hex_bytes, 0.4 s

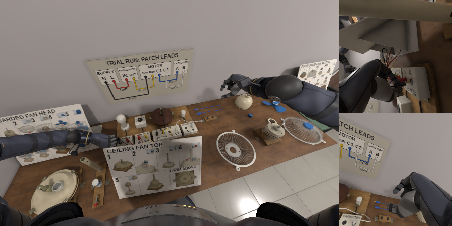R 251 340 412, -26 92 30, 1 -31 95, 14, tips 15 26 125, 15 68 126, 7 43 74, -10 40 66, -21 40 59. L -309 620 311, 46 67 58, -82 7 57, 1, tips 16 -35 124, 16 -57 125, 7 -45 63, -10 -43 56, -22 -42 51. Base. Head 0 50. Camera 712, 0 76 64, 100 0 0

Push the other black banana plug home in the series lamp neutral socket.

800800800800800800D9480080080080080080080080080080080080080080080081D7F880C7E871B806FFF800800800800800800800800800800800800800800800800800800800800
